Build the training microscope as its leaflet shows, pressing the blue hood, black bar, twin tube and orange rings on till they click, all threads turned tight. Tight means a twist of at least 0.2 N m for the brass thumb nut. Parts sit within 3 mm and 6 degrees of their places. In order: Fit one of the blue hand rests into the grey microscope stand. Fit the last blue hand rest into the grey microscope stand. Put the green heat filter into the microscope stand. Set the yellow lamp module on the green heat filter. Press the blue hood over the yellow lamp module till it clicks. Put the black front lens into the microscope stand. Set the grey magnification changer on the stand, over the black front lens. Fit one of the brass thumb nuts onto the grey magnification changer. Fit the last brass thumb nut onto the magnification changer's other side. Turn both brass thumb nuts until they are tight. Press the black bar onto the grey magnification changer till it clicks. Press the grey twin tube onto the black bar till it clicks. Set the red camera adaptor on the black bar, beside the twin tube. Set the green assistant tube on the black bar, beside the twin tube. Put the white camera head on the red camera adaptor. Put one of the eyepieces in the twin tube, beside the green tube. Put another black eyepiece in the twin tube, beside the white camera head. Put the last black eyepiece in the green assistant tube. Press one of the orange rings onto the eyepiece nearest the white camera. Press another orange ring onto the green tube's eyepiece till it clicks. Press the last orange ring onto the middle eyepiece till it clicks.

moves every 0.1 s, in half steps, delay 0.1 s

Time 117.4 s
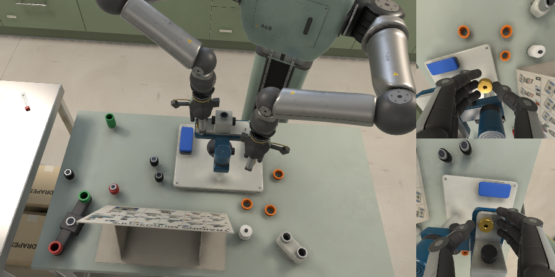C556 R501746428500600501487499599039t500471645i523528647m500528647r477529647e443638453 L543743398500600501464501407022t500520644i523484646m500480647r477485646e602640370

L494468604503492499500e447484518
L495472598503492499500e440466527
L496482585503494499500e445470527
L499504557
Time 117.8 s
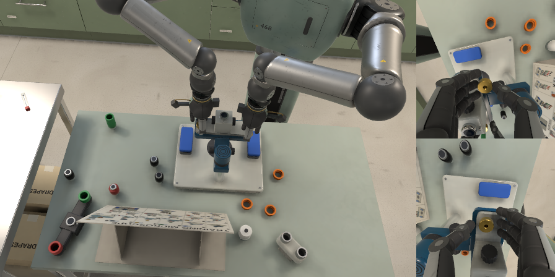C556 R501746428500600501488499599039t500471645i523528647m500528647r477529647e443638453 L541737419500600502469502405022t500520644i523484646m500480647r477485646e589634375

L499522529
L501520507500498500500
hold
hold
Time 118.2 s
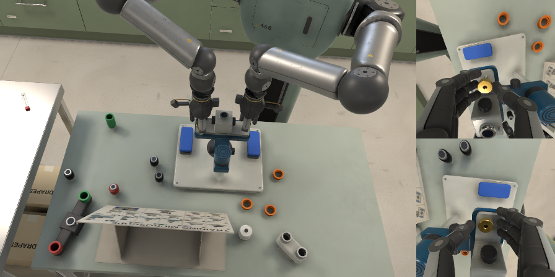C556 R501747428500600501488499599039t500471645i523528647m500528647r477529647e443638453 L541740425501600503470503405022t500520644i523484646m500480647r477485646e586637376

hold
L502506501502500501500
L502512501503500499500
L502512501
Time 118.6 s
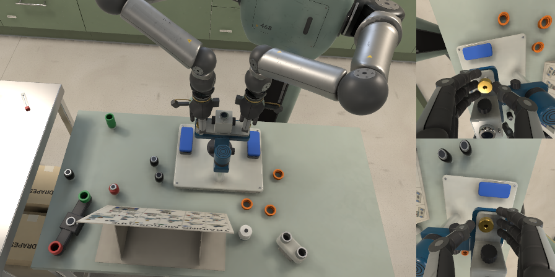C556 R501746428500600501488499599039t500471645i523528647m500528647r477529647e443638453 L541741425501600504471504405022t500520644i523484646m500480647r477485646e586638375

L502510501
L504510502
L504508502
L504506502
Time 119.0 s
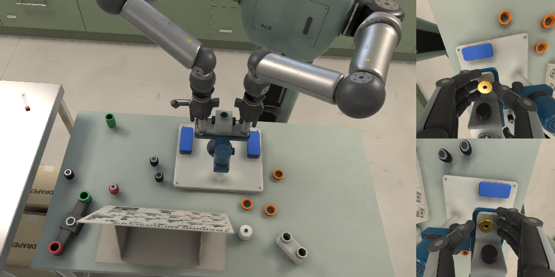C556 R501747428500600501488499599039t500471645i523528647m500528647r477529647e443638453 L541744425502600504470504405022t500520644i523484646m500480647r477485646e585640375

L502506501
L502504501
L502502501t500497500m500506498
L502502501
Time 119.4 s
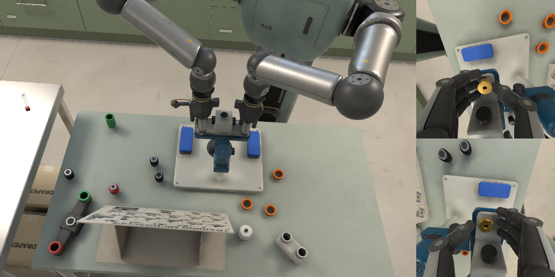C556 R501746428500600501488499599039t500471645i523528647m500528647r477529647e443638453 L541745425502600504470504405022t500519644i523484646m500480647r477485646e585641375

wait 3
L502502501t500498499m500505499
Lt500499500m500502500
Lt500501500m500499500
Li500499500r500499500
L504500502t500501500i500498500m500499500r500498500
Lt500502500
Lt500503500i500496500m500497500r500496500
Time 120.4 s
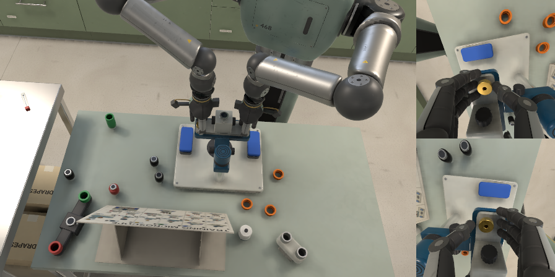C556 R501747428500600501488499599039t500471645i523528647m500528647r477529647e443638453 L541746425501600504471504405025t500521645i523482646m500478647r477483646e585641375

Lt500505500i500494500m500495500r500493500
Lm500496500
Li500496501m500499500r500495501
Lt500502500
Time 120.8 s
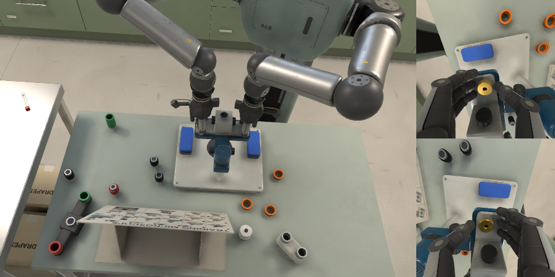C556 R501746428500600501488499599039t500471645i523528647m500528647r477529647e443638453 L541746425501600504471504405033t500525645i523477646m500474647r477477646e585641375

L500498504495490502500t500504500i500496500m500498500r500495500
L499498506492482503500t500504500i500496500r500496500
L502500505495488502500
L504500502497496501500
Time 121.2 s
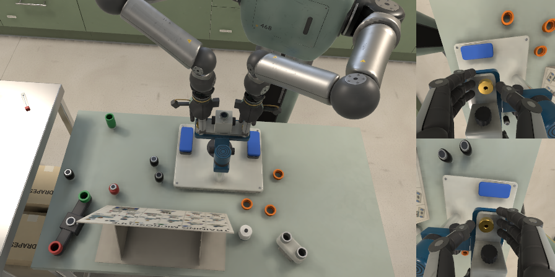C556 R501746428500600501488499599039t500471645i523528647m500528647r477529647e443638453 L541746426500600500479500402038t500529645i523473647m500473647r477472646e583641376

Lm500499500
L502498501
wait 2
R521498503 L520498496
R537498507497498501500 L536498495
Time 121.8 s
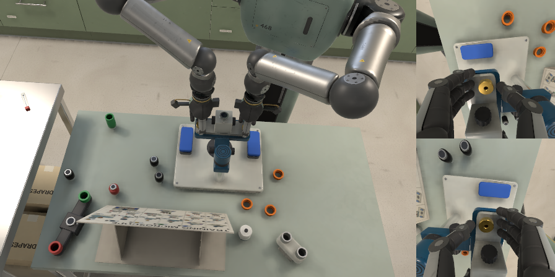C556 R502746428500600501488499599039t500471645i523528647m500528647r477529647e444638451 L541746426500600500479500402040t500530645i523472647m500472647r477472647e584641376

R529498527 L534498517
R507498541 L519498538
R481500522 L489498528
R461500494e477494533 L461498508e476496513
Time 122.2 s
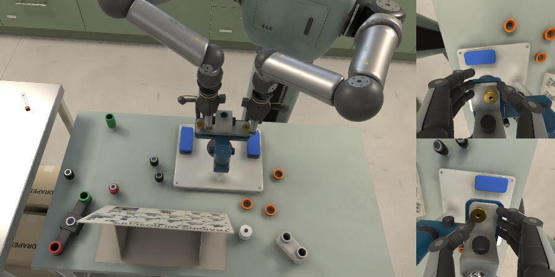C556 R506746434499600500487500599039t500471645i523528647m500528647r477528647e444639452 L547745429500600500479500402040t500530645i523472647m500472647r477472647e583642376

R450500493 L450498511e466496519
R450500507 L451500523
R473500491t500504499 L468500502t500494499
R504498469t500504499 L493498470t500494499
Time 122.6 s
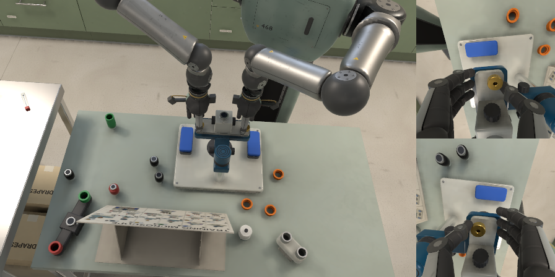C556 R496747432500600500487500599042t500468645i523528647m500528647r477528647e439638459 L537746431500600500479500402043t500532645i523472647m500472647r477472647e577641380

R547496472t500502500 L537498460t500498500
R574498498 L570500474
R555498529t500499500 L559498511
R513498546t500499500 L527498540
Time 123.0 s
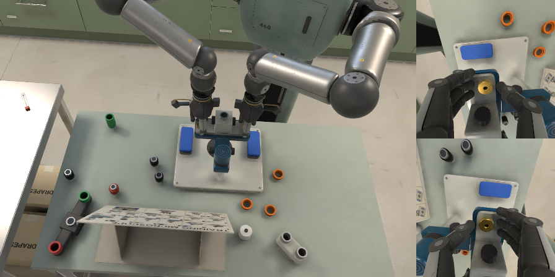C556 R506747429499600500486500599040t500471645i523528647m500528647r477528647e446639449 L545746425500600500479500402040t500529645i523472647m500472647r477472647e586641375

R476498526 L484498532
R458500495e474494536 L456498508
R448500492e471494546 L451500509
R449500504t500504500e469498550 L453500524
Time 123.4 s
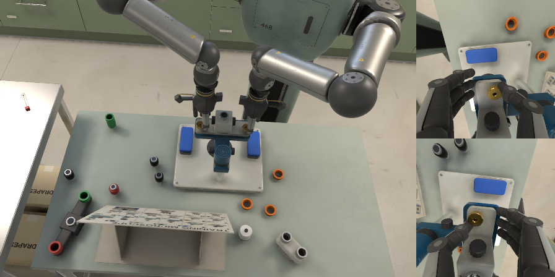C556 R501746432500600499486501599044t500466645i523528647m500528647r477528647e441638457 L542745429500600499479499402044t500534646i523472647m500472647r477472647e580642378

R474500490t500505499e490500515 L470498503t500494499
R507498468t500504499e511498478 L494498471t500494499
R548496474e532498449 L537498460t500498500e547488476
R572498497t500501500e541500440 L570500474
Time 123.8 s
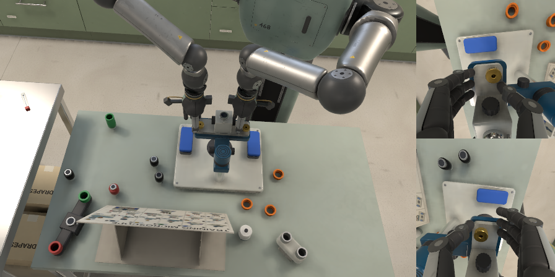C556 R497747428500600500487500599040t500470645i523528647m500528647r477528647e442638454 L537745427500600500479500402039t500529645i523472647m500472647r477472647e582641377

R553498528t500500501 L559498511t500501500
R513500546 L527498540
R478500527 L484498532
R457500497 L455498509
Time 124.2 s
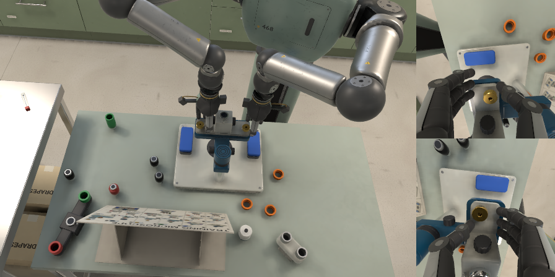C556 R506746433499600500487500599040t500471645i523528647m500528647r477528647e444639452 L547745429500600500479500402040t500529645i523472647m500472647r477472647e582641377

R448500492t500500499 L449500509
R451500505t500504499 L454500522t500496499
R473498491 L470498501t500494499
R507496468t500504499 L494498471t500494499
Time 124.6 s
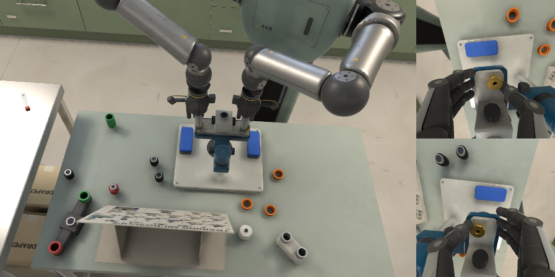C556 R496747432500600500487500599042t500469645i523528647m500528647r477528647e439639460 L537746431500600500479500402042t500532645i523472647m500472647r477472647e577642379

R549498473t500501500e533494447 L536498462t500498500
R573498496e541496438 L570500476
R552498530e519502469 L559500511t500501500
R512500548e492504507 L525498541
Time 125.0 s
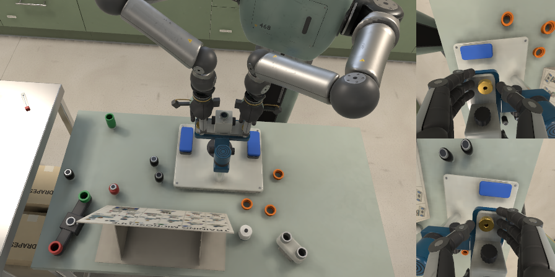C556 R506746429500600500486500599040t500470645i523528647m500528647r477528647e446638449 L545746425500600500479500402039t500529645i523472647m500472647r477472647e586641375

R476500526 L484498532
R456498494 L456498508
R451500492 L449498509
R451500505t500504499 L454500522t500496500e464500520
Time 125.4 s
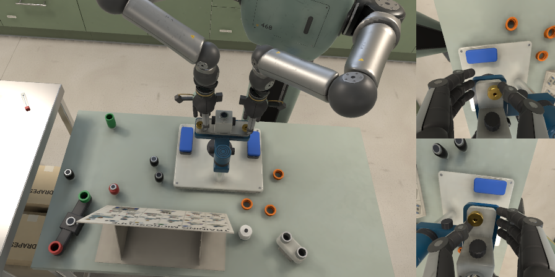C556 R501746432500600499486501599044t500467646i523528647m500528647r477528647e441639456 L542745429500600499479499402044t500534645i523472647m500472647r477472647e580642378

R473498491t500505499 L470500501t500494500e488496507
R504496469 L493498470t500494499
R546498474t500501500 L536498462t500498500
R575500497 L570500476
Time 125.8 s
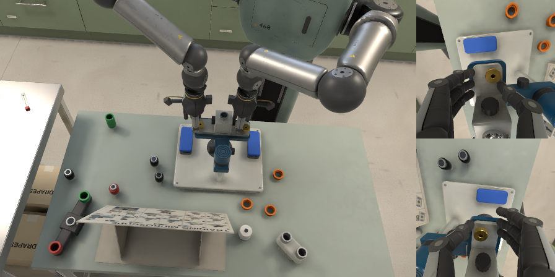C556 R497746429500600500487500599040t500471645i523528647m500528647r477528647e442638454 L537745427500600500479500402039t500529645i523472647m500472647r477472647e582641377

R553498528 L559498511
R511498546 L525498539
R475500528e480496528 L484498532
R457500497 L457498510
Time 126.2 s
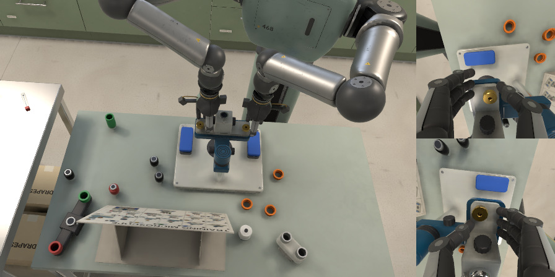C556 R506746434499600500487500599040t500470645i523528647m500528647r477528647e444639452 L547746429500600500479500402040t500529645i523472647m500472647r477472647e582641376

R451498492 L450498511
R451500505t500504499 L453500524t500496499
R473500491t500505499 L470500501t500494499
R504498469 L493498470t500494498e524490487
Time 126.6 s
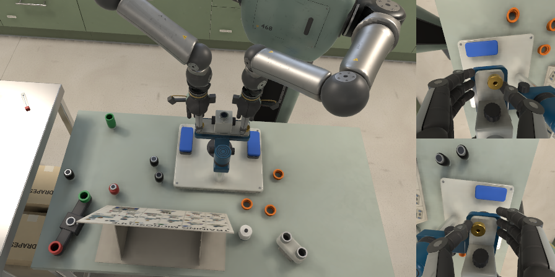C556 R496747432500600500487500599042t500469645i523528647m500528647r477528647e439639459 L537746431500600500479500402043t500532646i523472647m500472647r477472647e577642379

R547496472t500501500 L535498459t500498499
R573498496 L570500474
R553498528 L559498511
R515498547e496500505 L527498540
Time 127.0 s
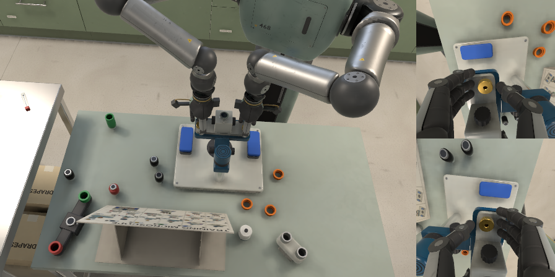C556 R506747429499600500486500599040t500470645i523528647m500528647r477528647e446639449 L545746425500600500479500402039t500529644i523472647m500472647r477472647e586641375

R476500526e481496526 L484498532
R458500495 L455498509
R450500493 L448500510
R449500504 L451500523t500496500
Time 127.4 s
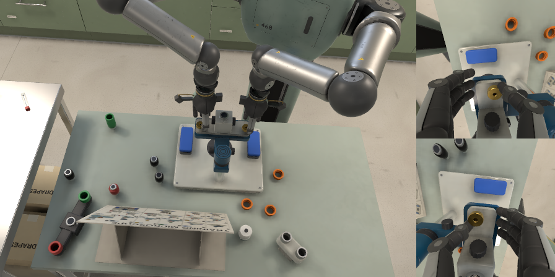C556 R501746432500600499486501599043t500467646i523528647m500528647r477528647e441638456 L542745429500600499480499402044t500534645i523472647m500472647r477472647e579641378

R473500491t500505499 L470498501
R501498470 L492498471t500495500
R527496471t500501500 L517498466t500498500
R538498490 L534500481
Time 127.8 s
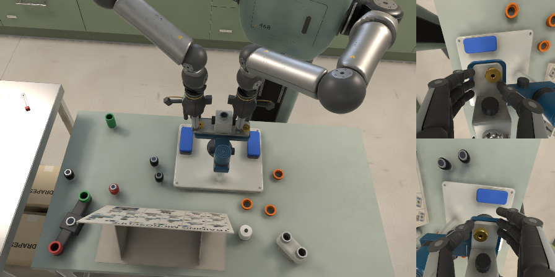C556 R497747428500600500487500599040t500471645i523528647m500528647r477528647e441639456 L536745427500600500479500402040t500529645i523472647m500472647r477472647e581641377

R528498502 L528500493
R511498505 L511498501t500501500
R502498505 L502498505
hold
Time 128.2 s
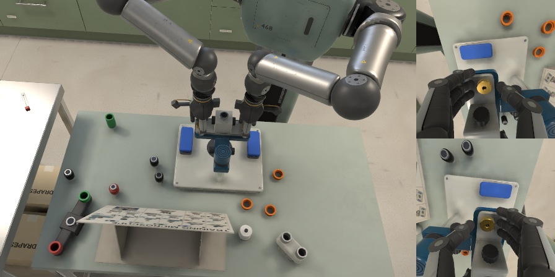C556 R502746428500600500487500599040t500470645i523528647m500528647r477528647e443639453 L541745425500600500479500402040t500529645i523472647m500472647r477472647e583641376

hold
hold
hold
hold
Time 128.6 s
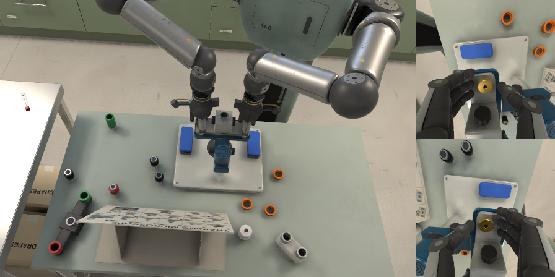C556 R501746428500600500487500599040t500470645i523528647m500528647r477528647e443639453 L541746425500600500479500402040t500530645i523472647m500472647r477472647e583641376

hold
L504500502
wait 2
L502498501
hold
R513498502 L512498499
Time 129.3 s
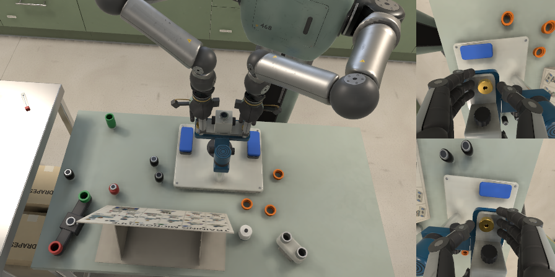C556 R501746428500600500487500599040t500470645i523528647m500528647r477528647e443639453 L541746425500600500479500402040t500530645i523472647m500472647r477472647e583641376

R530500506 L528496493e522490491
R533500518 L535496506
R518498540 L529498532
R491498536e482498523 L505500536
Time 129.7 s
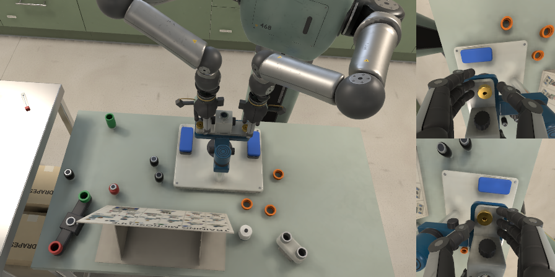C556 R506747431500600500487500599040t500470645i523528647m500528647r477528647e445639450 L546745426500600500479500402040t500530645i523472647m500472647r477472647e584640376

R469498505e478494532 L473498514
R456500490e474496539 L454498507
R446500501e470498548 L448498519t500498500
R459500502t500505499 L459500516t500495499
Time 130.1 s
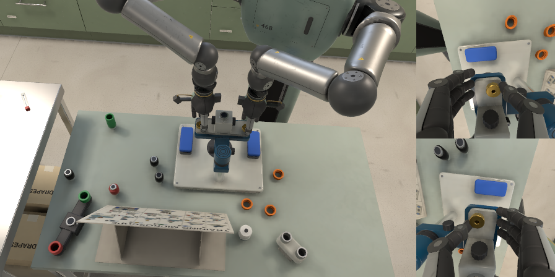C556 R500747432500600500486500599044t500466646i523528647m500528647r477528647e440638458 L541745429500600500479500402045t500534646i523472647m500472647r477472647e578641379

R486498478t500506499 L478500485t500494499
R527498468t500503499 L514498462
R566498483 L558498464t500499500
R567498513 L569500491
